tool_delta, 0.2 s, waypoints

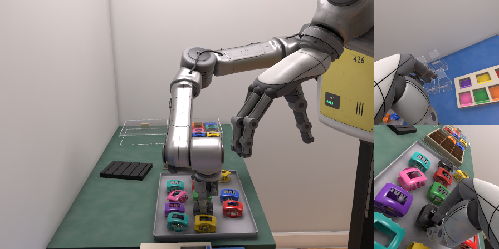R 35 526 929, 0 100 0, 10 0 100, 1, tips 17 38 134, 18 61 135, 7 49 68, -11 46 60. L 133 201 564, 0 100 0, 94 0 35, 104, tips 9 10 133, 25 -112 135, 7 -113 135, -11 -113 131. Base. Camera 566, -1 29 96, 100 2 0

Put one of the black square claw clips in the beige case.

R501500488500500500499t501511496i502489496m500500500r499500500 L500500500 B500500500
